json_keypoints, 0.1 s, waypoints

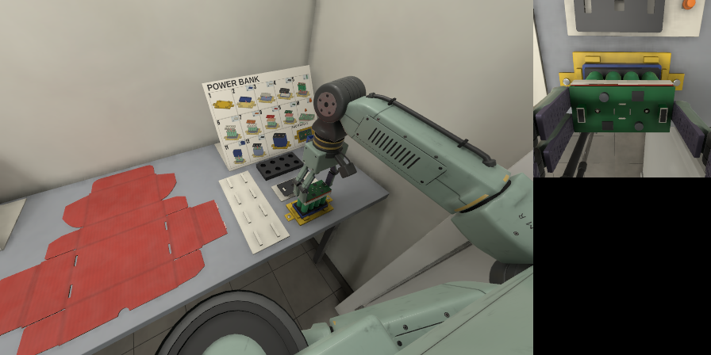R 498 -284 94, -1 0 -100, 9 -100 0, 87. Base. Head -22 46. Camera 231 -31 490, 65 -26 -72, -38 -93 0
{"arm": {"points": [499.1, -284.2, 214.4, 493.3, -230.8, 94.4, 503.3, -337.7, 94.3]}, "base": [0.0, 0.0, 0.000], "head": [-0.389, 0.800]}

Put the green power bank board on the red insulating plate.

{"arm": {"points": [498.6, -285.3, 214.2, 493.7, -226.1, 94.5, 504.7, -343.1, 93.9]}, "base": [0.1, 0.3, 0.000], "head": [-0.387, 0.800]}
